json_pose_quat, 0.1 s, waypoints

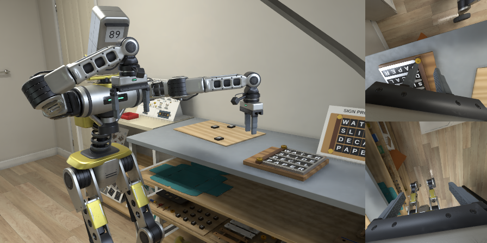R 386 -120 307, 0 0 -100, 0 -100 0, 110. L 539 359 162, 0 0 -100, -88 48 0, 40. Base. Camera 1221 -723 519, -69 69 -24, 71 70 -4
{"right": {"position": [0.386, -0.120, 0.307], "rotation": [0.000, -1.000, 0.001, 0.000], "gripper": 0.110}, "left": {"position": [0.539, 0.359, 0.162], "rotation": [0.001, -0.510, 0.860, -0.001], "gripper": 0.040}, "base": [0.000, 0.000, 0.000]}

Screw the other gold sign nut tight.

{"done": true}
